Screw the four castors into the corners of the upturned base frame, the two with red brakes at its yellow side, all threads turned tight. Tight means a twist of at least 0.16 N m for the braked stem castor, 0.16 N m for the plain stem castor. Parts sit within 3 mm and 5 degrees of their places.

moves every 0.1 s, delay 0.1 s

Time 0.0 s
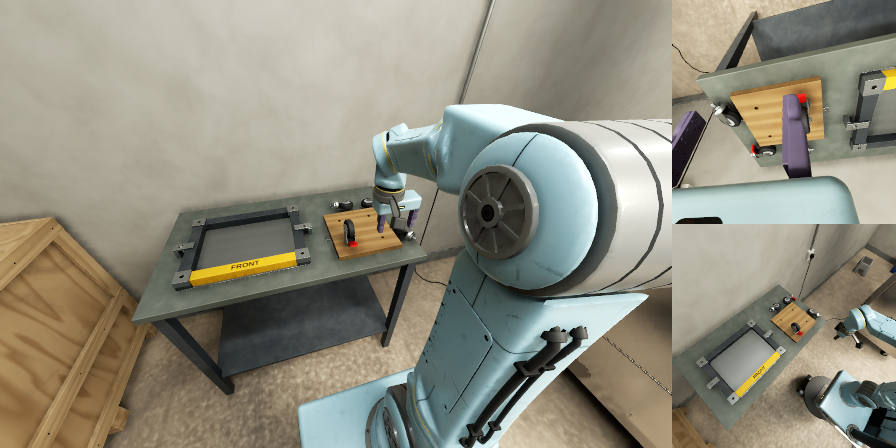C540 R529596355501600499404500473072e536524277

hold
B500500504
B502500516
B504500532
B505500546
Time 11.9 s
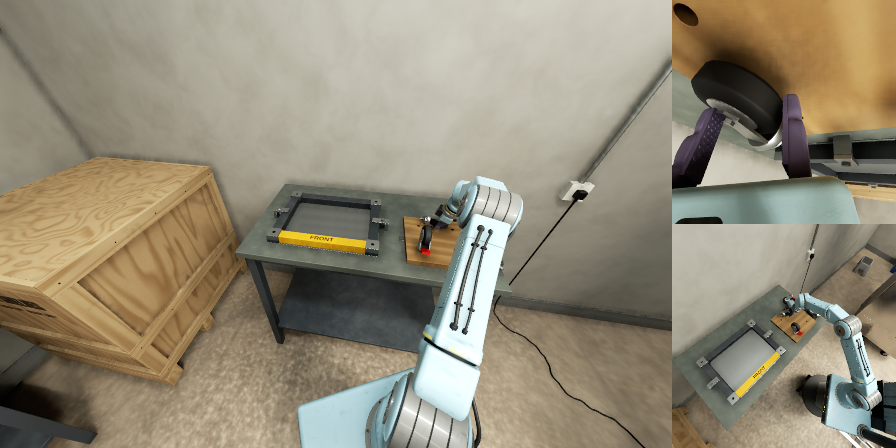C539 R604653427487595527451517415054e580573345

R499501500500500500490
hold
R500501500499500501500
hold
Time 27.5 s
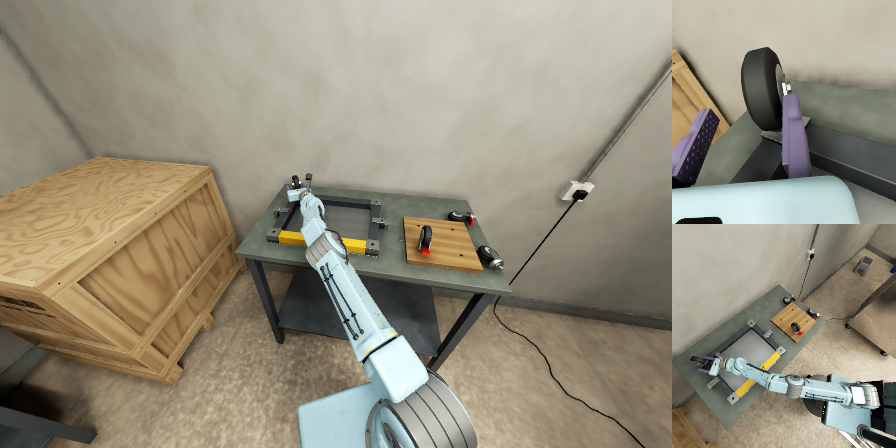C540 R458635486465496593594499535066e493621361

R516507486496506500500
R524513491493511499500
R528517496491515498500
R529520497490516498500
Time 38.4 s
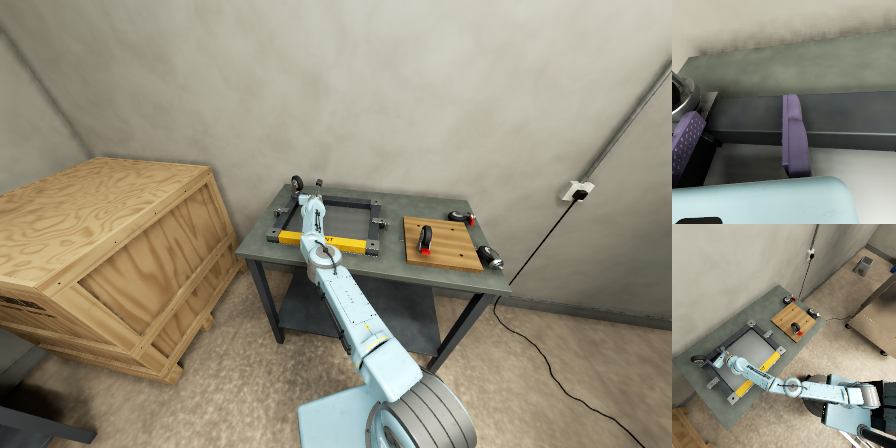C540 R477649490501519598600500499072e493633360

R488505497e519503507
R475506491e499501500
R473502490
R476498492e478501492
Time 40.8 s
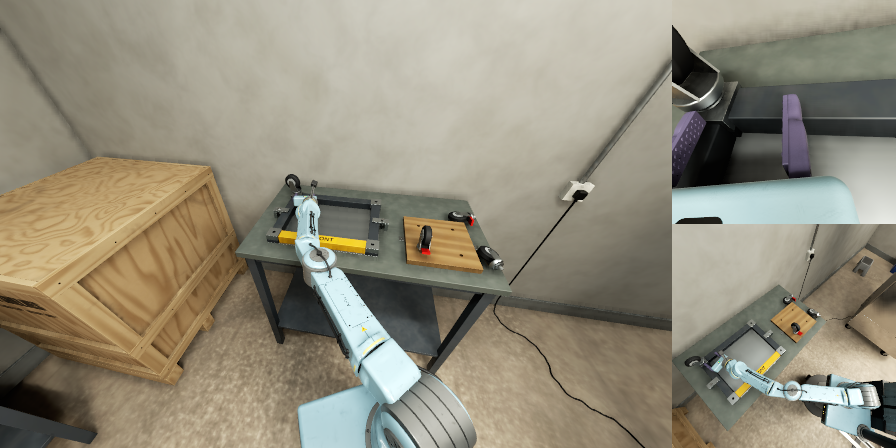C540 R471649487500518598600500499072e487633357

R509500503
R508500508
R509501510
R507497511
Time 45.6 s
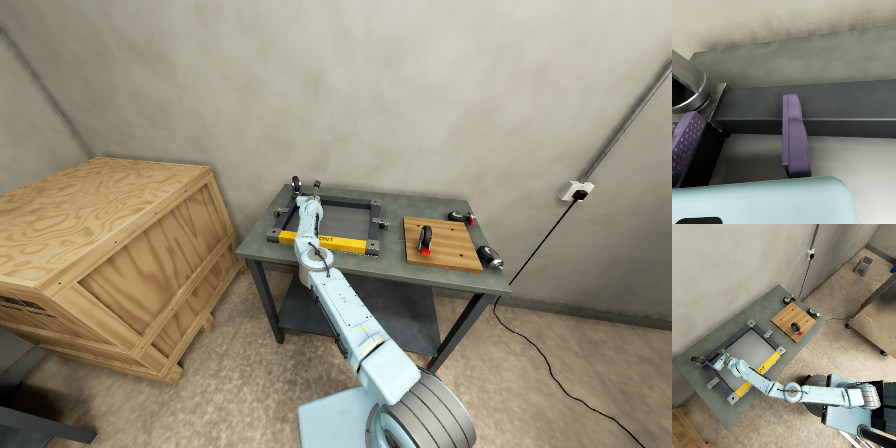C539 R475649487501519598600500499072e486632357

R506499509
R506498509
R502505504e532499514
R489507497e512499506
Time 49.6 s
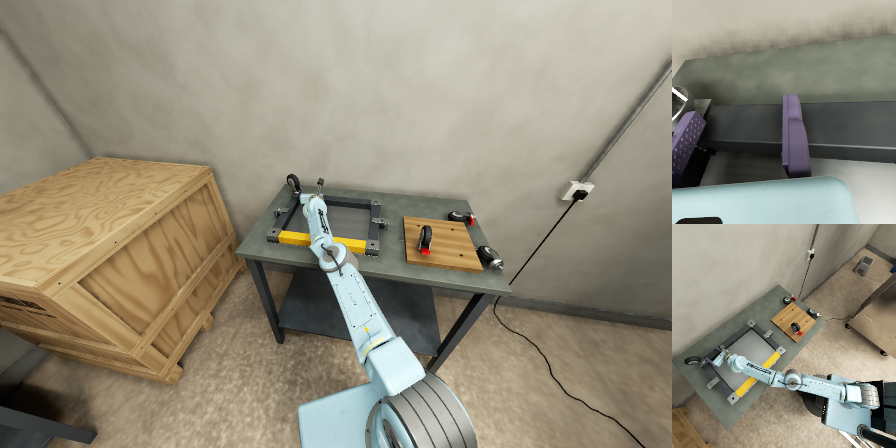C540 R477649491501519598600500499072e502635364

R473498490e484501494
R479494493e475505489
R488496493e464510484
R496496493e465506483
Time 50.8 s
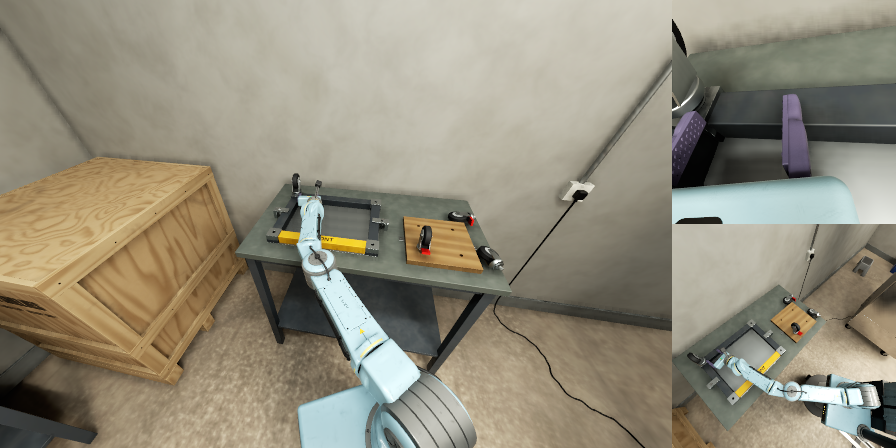C540 R476649489501518598600500499072e490636358

R505501508499500500500e540492517
R498504501e526493511
R486505495e504497501
R474503491e492498497
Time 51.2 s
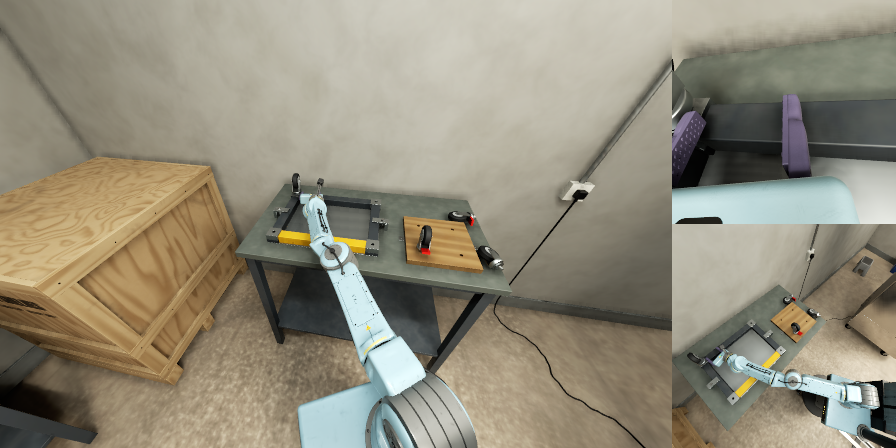C540 R477649491501518598600500499072e503634364

R473499490e484500494
R479495493e473505488
R488496493e463512482
R496497493e464506482
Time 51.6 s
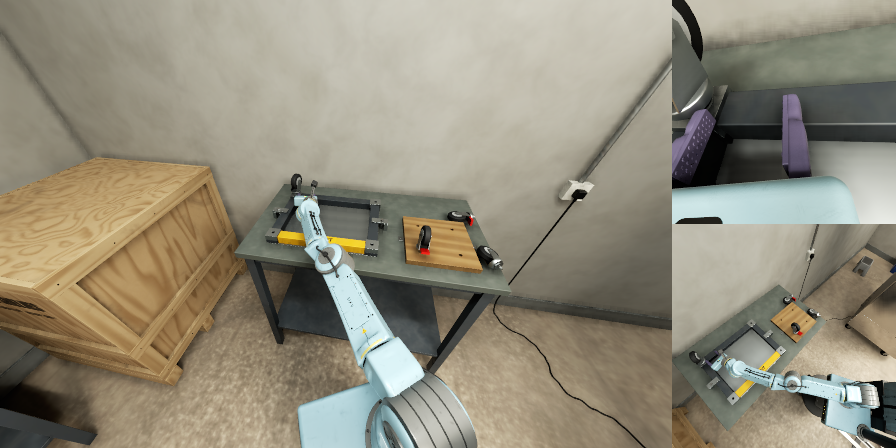C540 R471649489503519598600499497062e497635362

R501498494e472497485
R515501498e483491490
R514500500
R507500503
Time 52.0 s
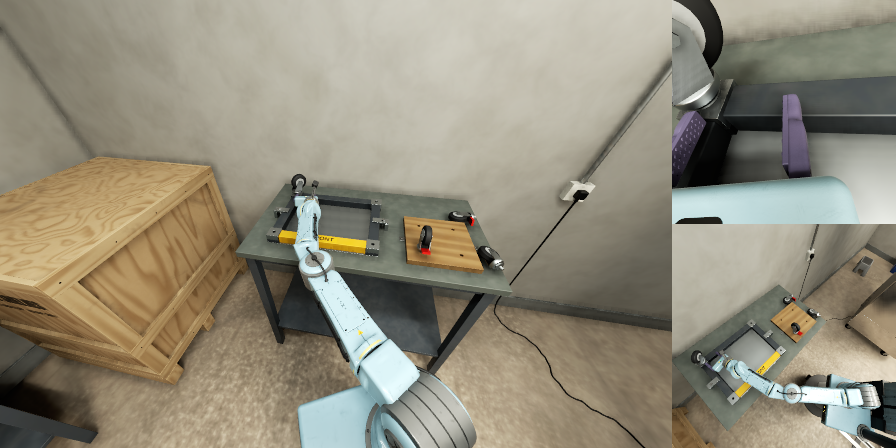C540 R473649487501519598600500499072e486635356

R508501507
R507502508
R505499509
R504497509
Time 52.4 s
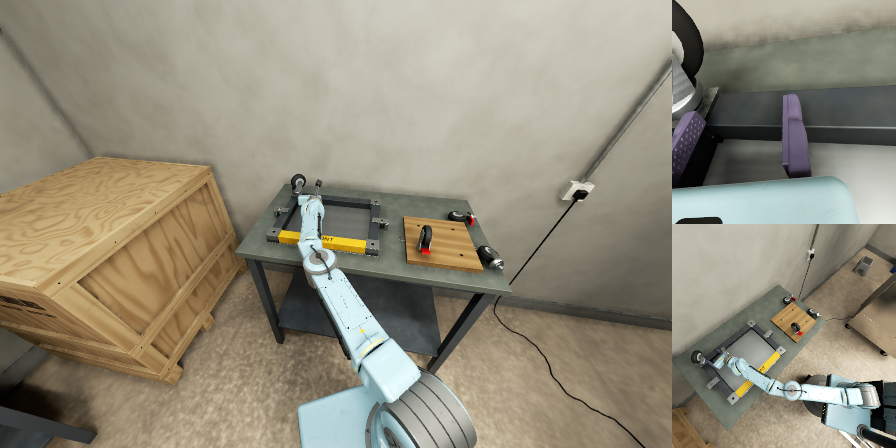C540 R476649489501519598600500499072e490636359

R505502506e538493517
R495505499e521495508
R482508493e501499501
R474506490e490501496
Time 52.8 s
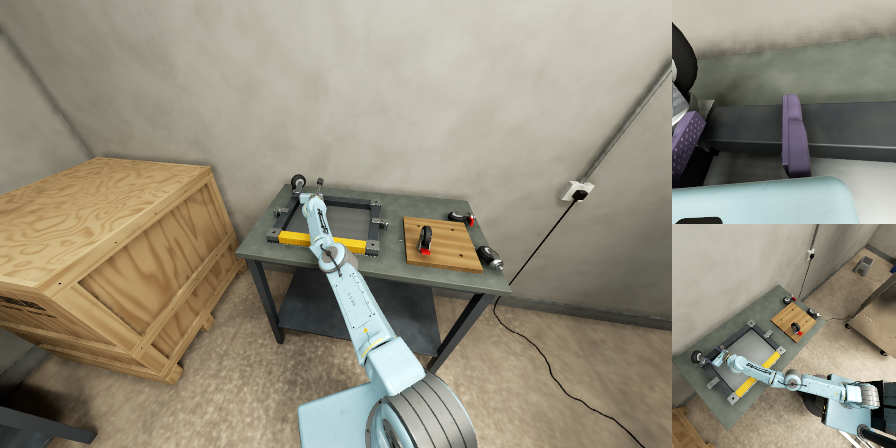C539 R476648491501518598600500499072e502635364

R472500490e482502494
R482496494e473505487
R502498496e464509483
R515499496e465506482
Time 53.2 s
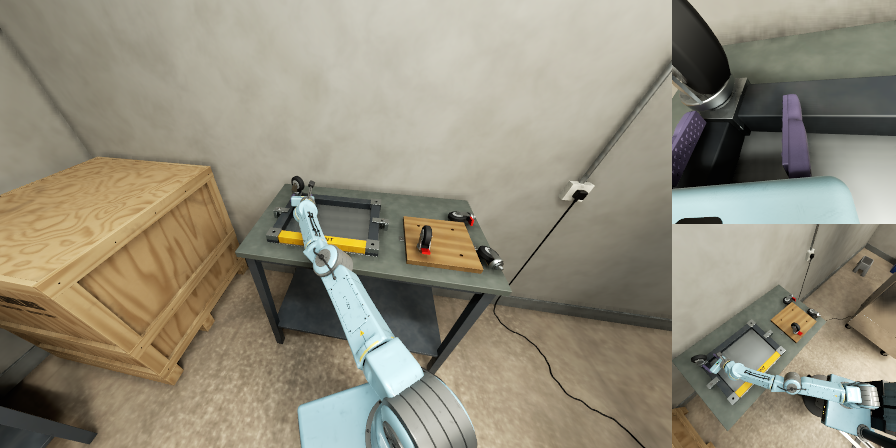C540 R467649488500518598600501500072e497635361

R516506495
R514504496
R512498499501501500500
R507500503
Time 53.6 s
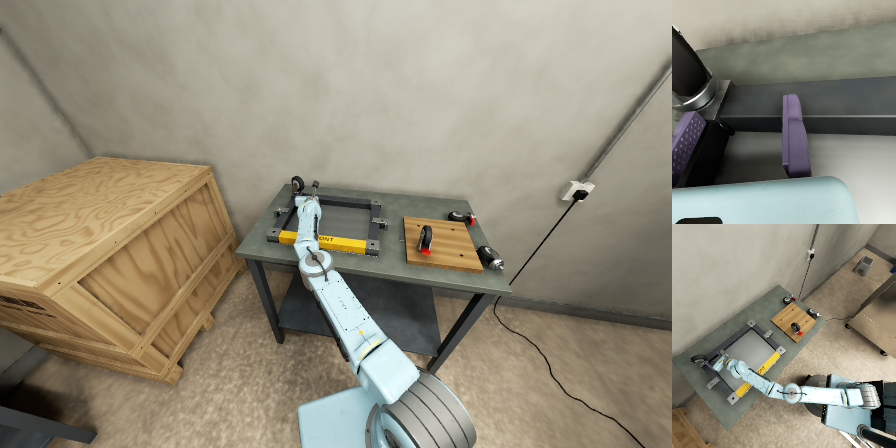C540 R473649487501519598600500499072e485635356

R507502508
R507500509
R505498509500499500500
R504497509
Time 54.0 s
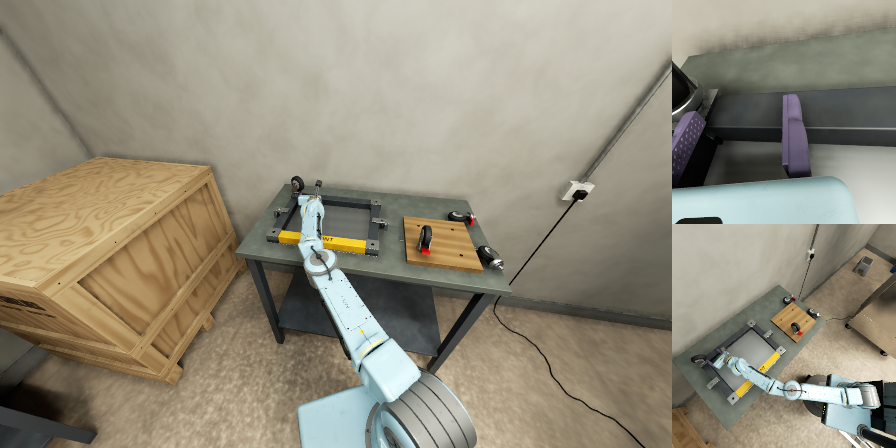C540 R476649489501518598600500499072e491637359

R503503505499500500500e537492516
R492507498e518494508
R480505492e498498500
R473501490e483502494
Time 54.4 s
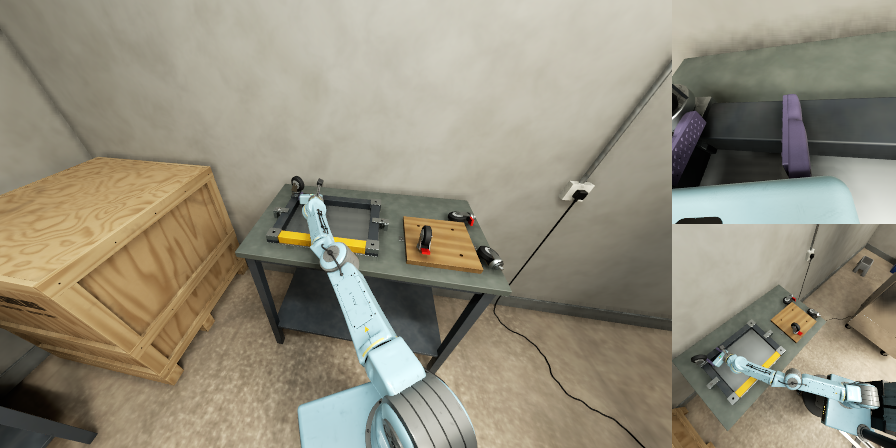C540 R476649491501519598600500499072e502635364

R474498491e479503491
R486496494e470507486
R506497497e467508483
R515500496e471503485
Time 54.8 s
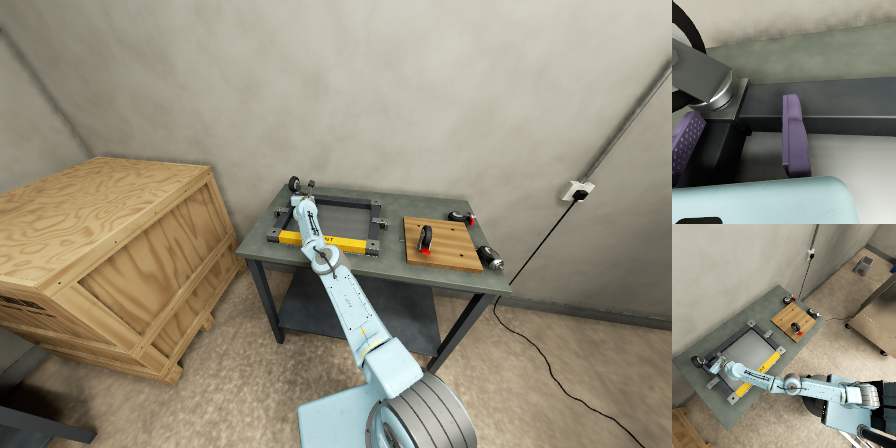C540 R468649488500519598600501500072e495636360

R514501496e478494489
R513499497501501500500
R510500501
R508501506
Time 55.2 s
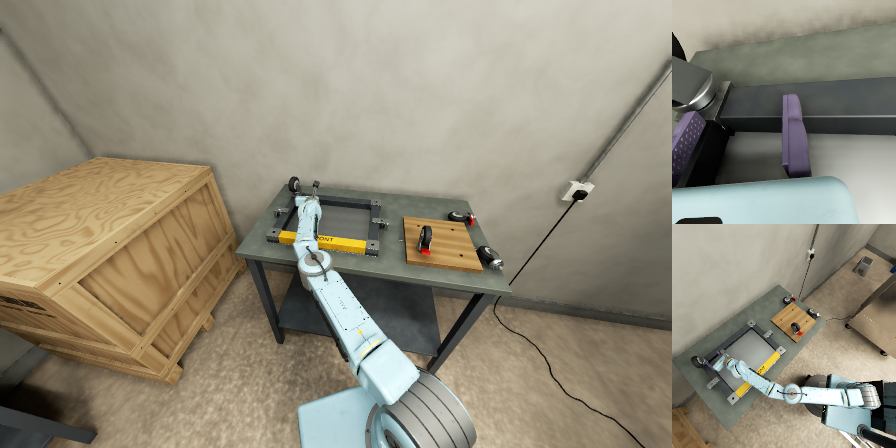C539 R474649486501519598600501499072e485635356

R508500509
R506501509
R504497509500499500500
R505499508e539493518
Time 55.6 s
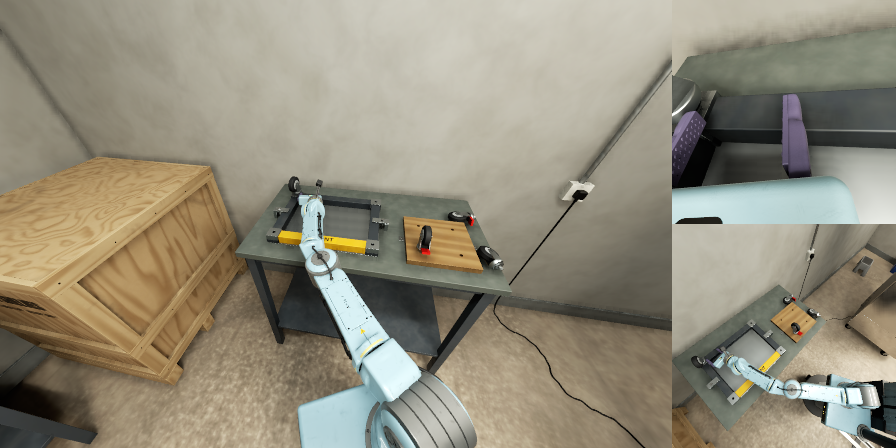C540 R477649490501518598600500499072e492637359

R499505502499500500500e526494511
R486510495e507498503
R476505491e490501497
R472498490e483500493
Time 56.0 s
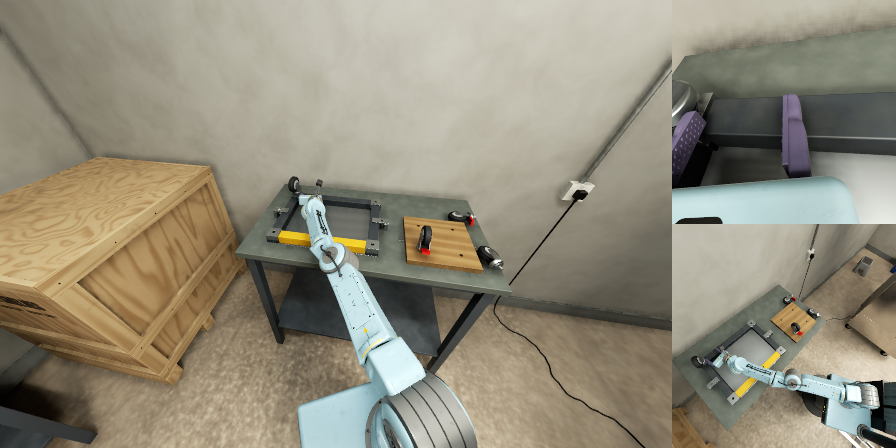C540 R475650491501519598600501499070e502635364

R479495492e475505489
R488496493e466508484
R495495493501497500500
R500496494
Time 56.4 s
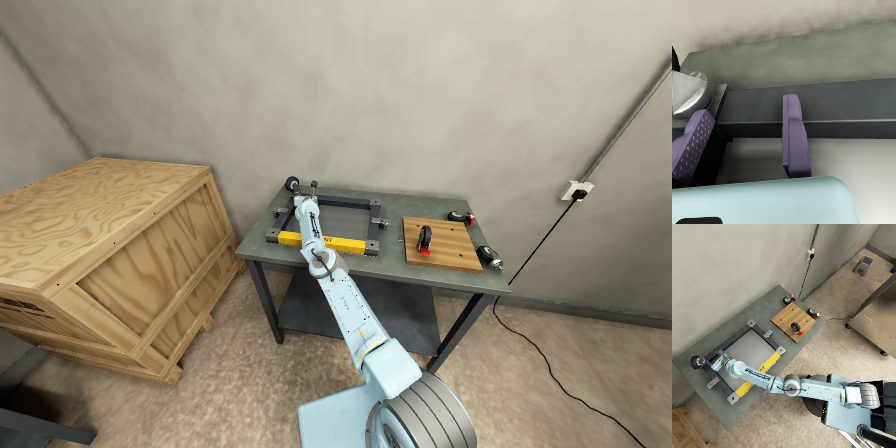C540 R472650488504519598600500496064e493638359

R511500498
R513502501
R508501504
R507500508
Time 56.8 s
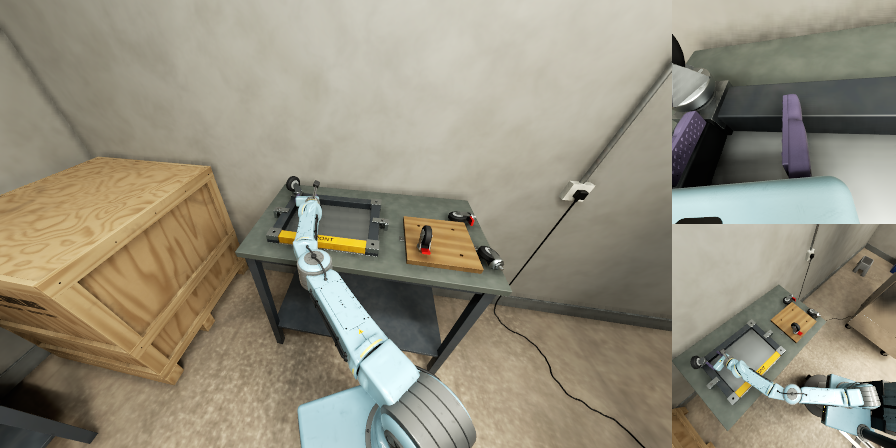C539 R474649486501519598600500499072e485633356

R508502510
R505499509
R505498509
R502502505e535495515
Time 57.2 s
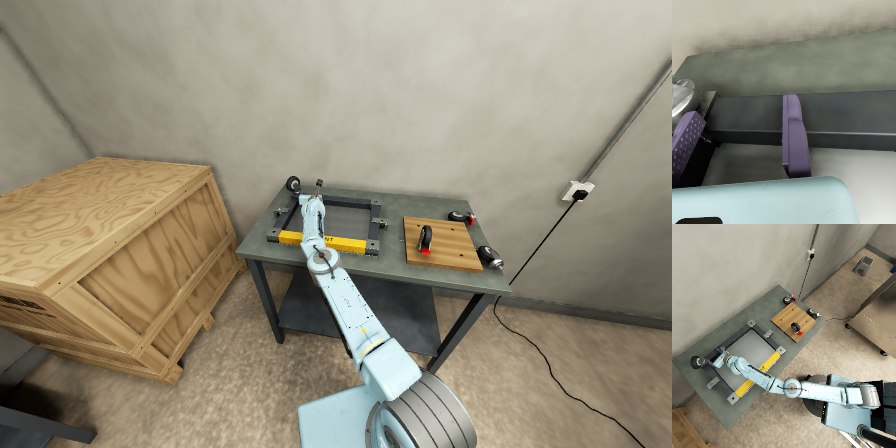C540 R477649490501519598600500499072e494636360

R491506498e514497506
R478507492e495501498
R474502490e485502495
R475499491e479503491
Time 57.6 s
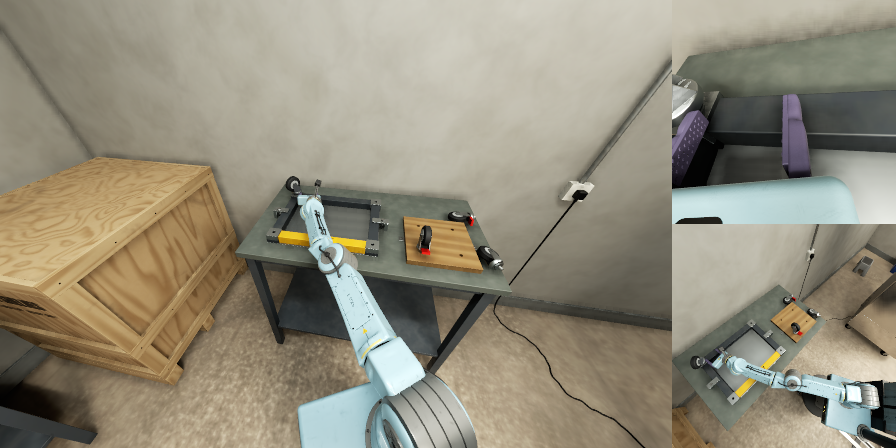C539 R474649490501518598600501499068e501635363

R488497494
R508497496
R516499496
R514500497
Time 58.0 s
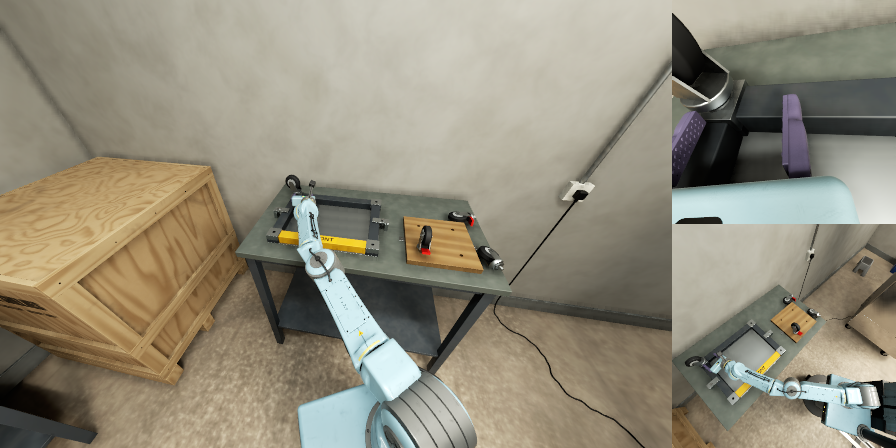C539 R470649487500519598600501500072e490637358

R512500498
R509500502
R507501507
R508501509
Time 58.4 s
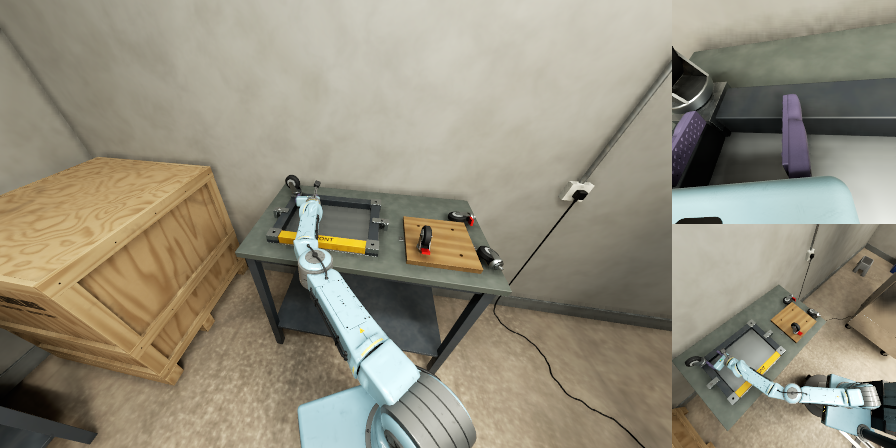C539 R474649487500519598600500499072e486634356

R506499509
R504497509
R504503506e535496516
R492506499e514497506
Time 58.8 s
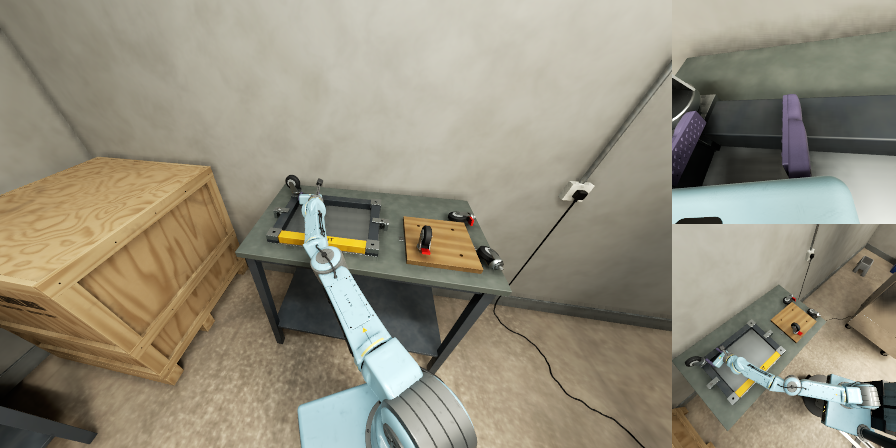C540 R477648491501519598600500499072e497636362

R479506492e495501499
R473501490e485502495
R474498491e481501492
R486496494e472504487
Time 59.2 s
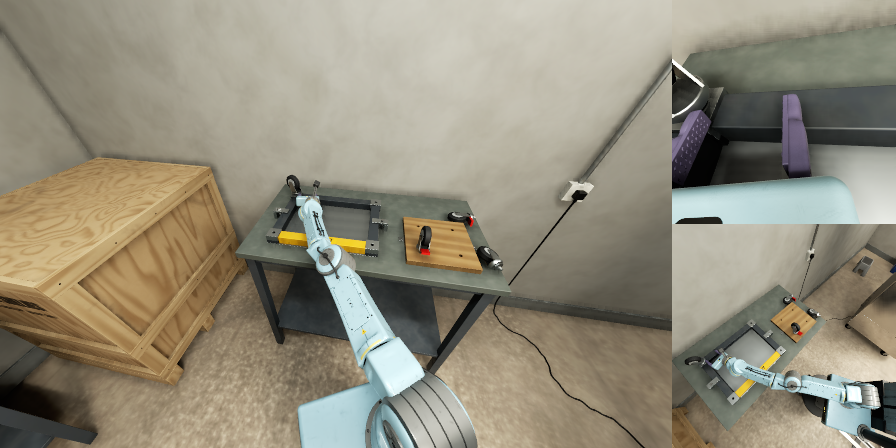C539 R472650489501518598600500499066e499636363

R504496496e467505483
R512499494
R514501497
R512499497501501500500
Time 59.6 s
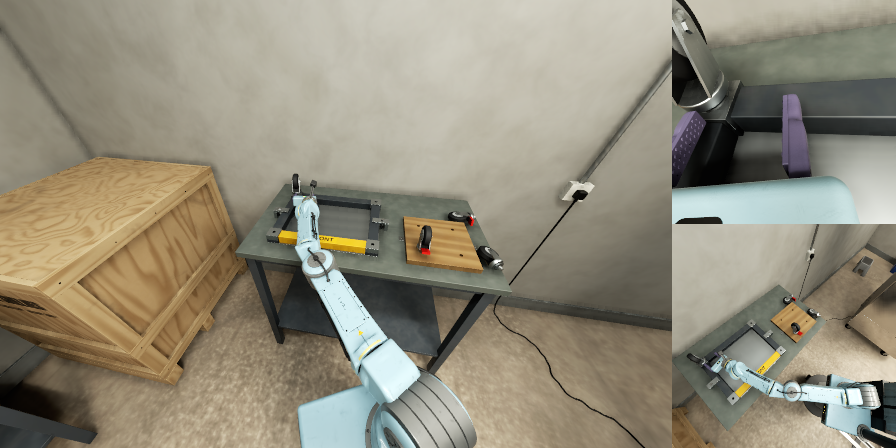C539 R471649487500519598600500500072e488637357

R507500497
hold
hold
hold
